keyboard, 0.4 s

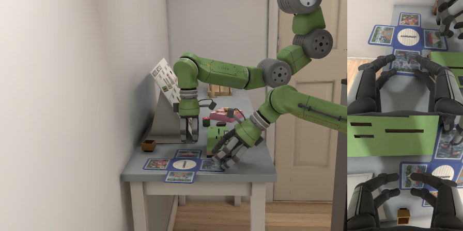R 36 422 1150, -1 100 -10, -10 -10 -99, 20, tips 18 -18 130, 18 18 131, -18 19 131, -18 -19 131. L 118 429 1017, -71 70 8, 10 0 99, 42, tips 18 29 147, 18 -29 147, -18 -28 146, -18 29 147. Base. Camera 457, -1 27 96, 100 5 0

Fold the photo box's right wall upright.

L> a2 r7 w1 x1 middle 0 -1 0
